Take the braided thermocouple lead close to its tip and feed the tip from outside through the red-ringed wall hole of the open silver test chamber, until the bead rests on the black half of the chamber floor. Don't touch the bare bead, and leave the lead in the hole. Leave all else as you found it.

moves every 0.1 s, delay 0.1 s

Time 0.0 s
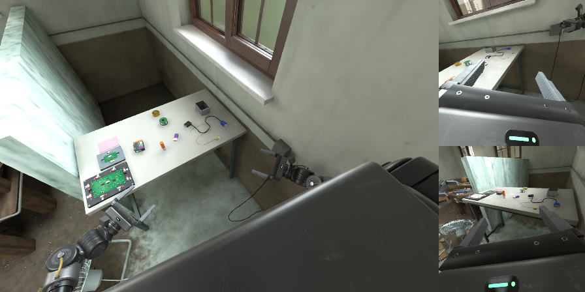C554 R545675354410507544543487589110e623614285 L421673309558507581573538444110e407639205

hold
B503500504
B510500515
B519501530
R497501503 L498502502 B527501544
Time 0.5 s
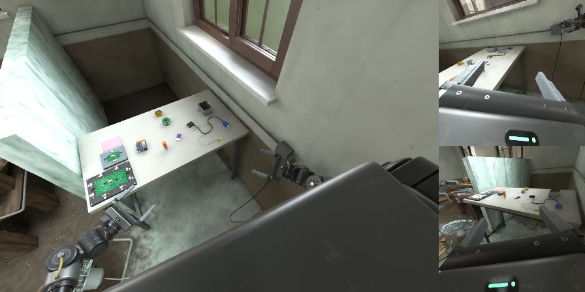C554 R545675354410507544543487589110e622615287 L420673310558507581573538444110e406640206

L497502502 B535502555
R497501502 B541502564
L498501500 B545503570
B546503572
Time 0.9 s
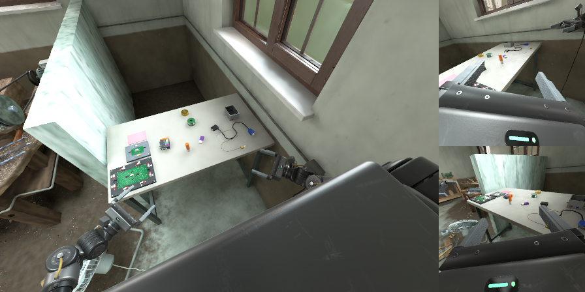C554 R545675354410507544543487589110e622615285 L420673309558507581573538444110e406639204

R499499499 L499500498 B547503573
B543503566
B539502560
B533502551
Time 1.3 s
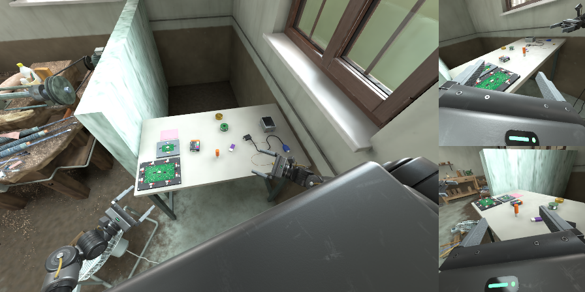C554 R545675353410507544543487589110e625614280 L420673309558507581573538444110e407639204

L501499499 B525501538
R502499498 B516501525
R503499497 L502498499
L503498499
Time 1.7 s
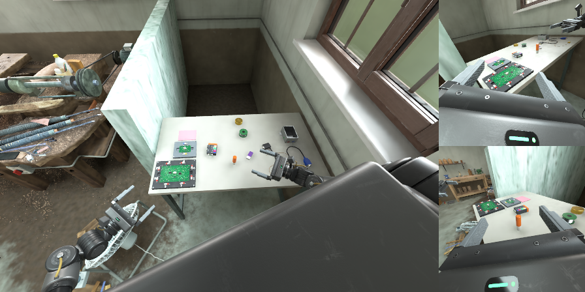C554 R545675353410507544543487589110e623614284 L421673309558507581573538444110e407639204

R503499497
hold
hold
hold
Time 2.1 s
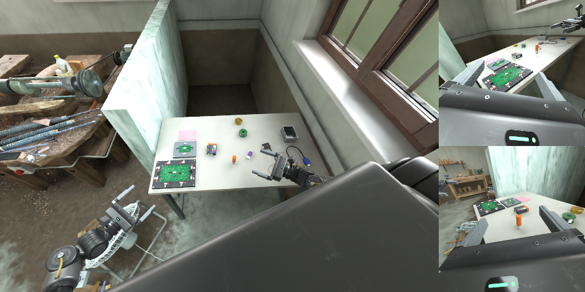C554 R545675354410507544543487589110e622614285 L421673309558507581573538444110e406639205

R502502503497505500460
R507503504494511499460
R510505506491517499460
R511507508489520499460
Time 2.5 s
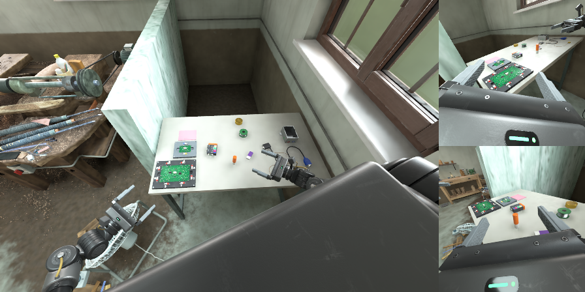C554 R548677356418512556555493583090e623615281 L421673309558507581573538444110e406639205

R511508509488521498460
R511508508488522498460
R511507507488522498462
R512507507488522499500
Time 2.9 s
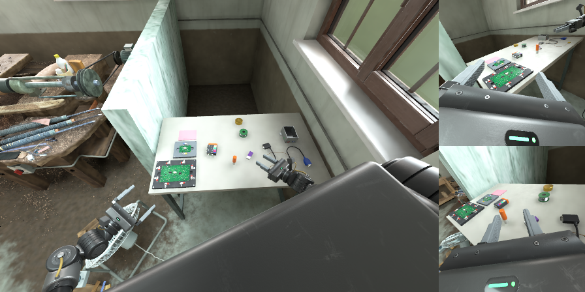C554 R552680358436523573576504565040e624616275 L421673309558507581573538444110e407639205

R512507506488522499500
R512508506488522498500
R512508506488521498500
R512507506488522498500
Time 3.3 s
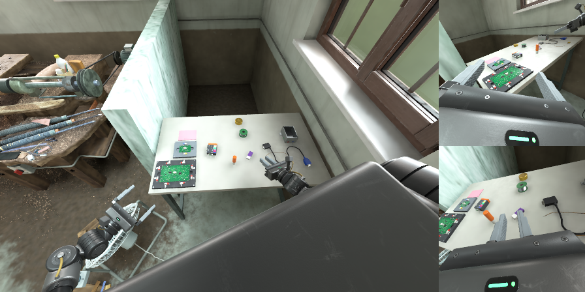C554 R557683361462539584592511537023e622619269 L421673309558507581573538444110e407639205

R512508504488522498500
R512508504488522498500
R512507504488522498500
R512507504488522498500
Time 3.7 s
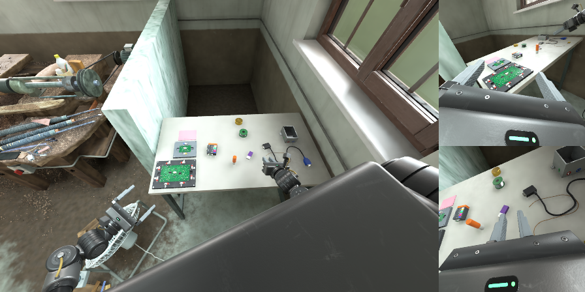C554 R563686364494556583599512500023e613627266 L421673309558507581573538444110e407639205

R512508503488522499500
R513509503488521498500
R513515503488521498500
R513522503488521498500
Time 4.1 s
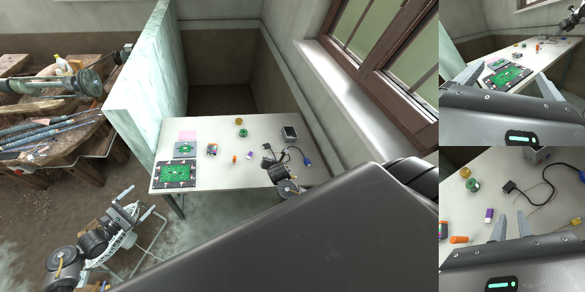C554 R568691365519569570594507467023e601634268 L421673309558507581573538444110e407639205

R512529503490518499500
R510532503493513499500e470511510
R508528501495509499500
R504520500497505499500
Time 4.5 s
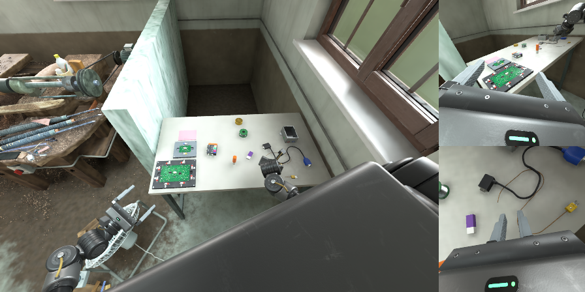C554 R573702365532576557586502449023e591638272 L421673309558507581573538444110e407639204

R502510501499503499500
R501504500
hold
hold
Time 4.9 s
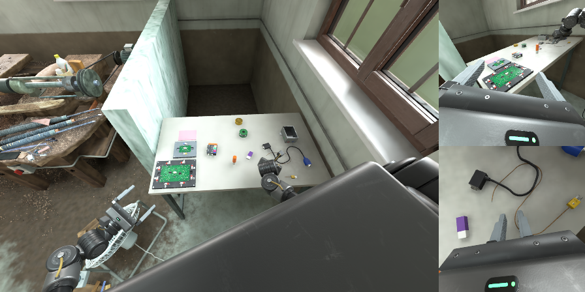C554 R573706366535577554584500446023e587639274 L421673309558507581573538444110e407639205

hold
hold
hold
R501499500
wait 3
R501505500500502500490
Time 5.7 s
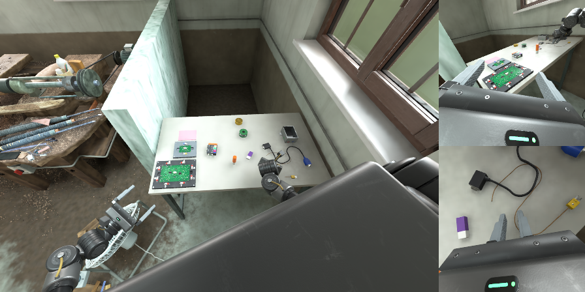C554 R574706366535577554584500446023e587639274 L421673309558507581573538444110e407639205

R501508499500503500500
R501506499500503500500
hold
hold
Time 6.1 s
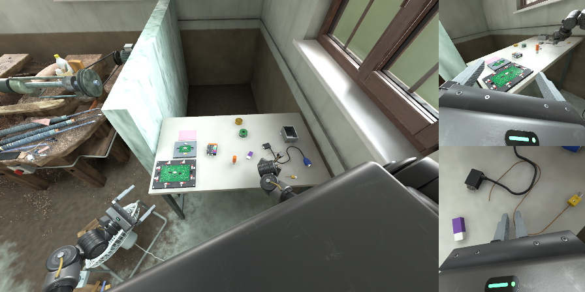C554 R574708365537577553582500443013e585640275 L421673309558507581573538444110e407639205

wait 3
R500501500500500500497
R500502500
R500503500
R500505500500500500497
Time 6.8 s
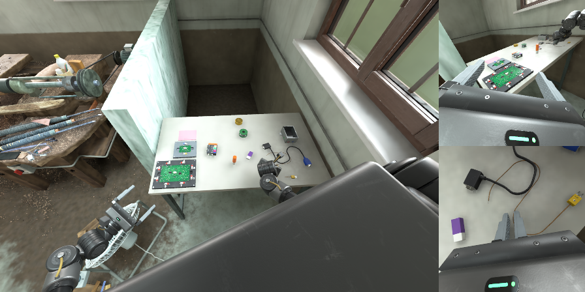C554 R574709365537577553582500443010e585640275 L421673309558507581573538444110e407639205

R500505500
R500505500500500501504
R500504500
R500504500
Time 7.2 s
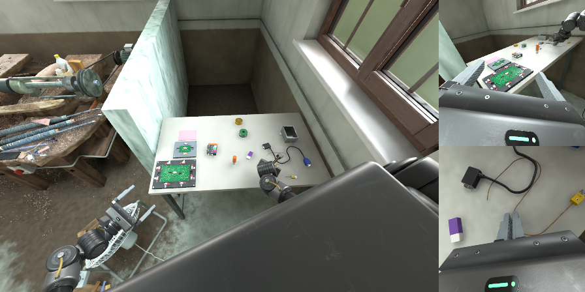C554 R574711366536577553582501443006e584640275 L421673309558507581573538444110e407639205

R500500500
hold
hold
hold
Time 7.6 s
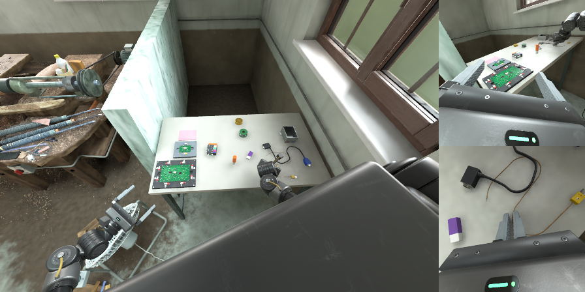C554 R574711366536577553582501443008e584640274 L421673309558507581573538444110e407639205

hold
hold
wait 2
R500501500500500500497
hold
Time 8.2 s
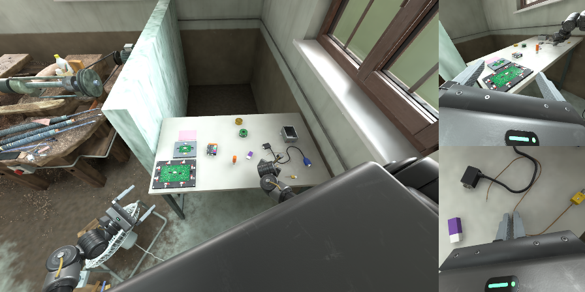C554 R574711366536577553582501443008e584640275 L421673309558507581573538444110e407639205

hold
hold
hold
hold
R498498497
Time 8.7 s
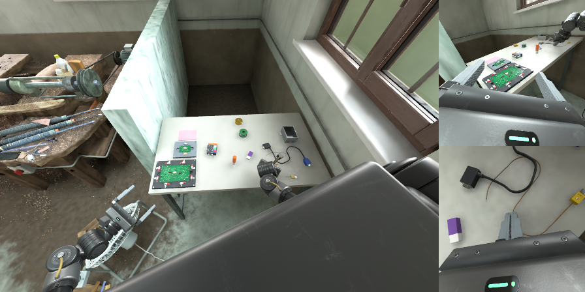C554 R574711366536577553582500443001e584640275 L421673309558507581573538444110e407639205

R497494492500499500500
R497493485500498500500
R497494481500498500500
R497495479500498500500
